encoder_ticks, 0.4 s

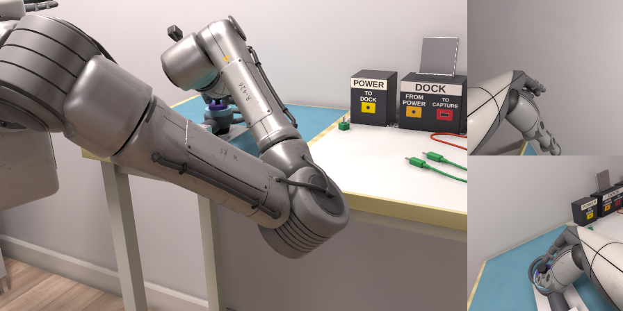R joints 44 25 -33 128 -158 86 -78, 544 73 886, 23 75 -62, 96 -29 -1, 14, tips 15 29 134, 16 71 135, 7 47 80, -11 43 71. L joints -11 43 73 126 -100 70 -90, 386 531 1107, 84 -54 4, -54 -83 17, 104, tips 9 10 133, 25 -112 135, 6 -113 135, -11 -113 131. Torso joints 568. Base. Camera -121 -846 1185, 56 75 -36, 78 -62 -7
2546,2329,1668,3500,249,3032,1159,14,15,29,134,16,71,135,7,47,80,-11,43,71,1925,2540,2875,3483,910,2839,1026,104,9,10,133,25,-112,135,6,-113,135,-11,-113,131,568,0,0,2048

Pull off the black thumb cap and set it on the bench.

2546,2327,1666,3497,246,3030,1159,8,16,34,134,16,68,135,7,47,81,-11,43,71,1926,2540,2875,3483,910,2839,1026,104,9,10,133,25,-112,135,6,-113,135,-11,-113,131,568,0,0,2048
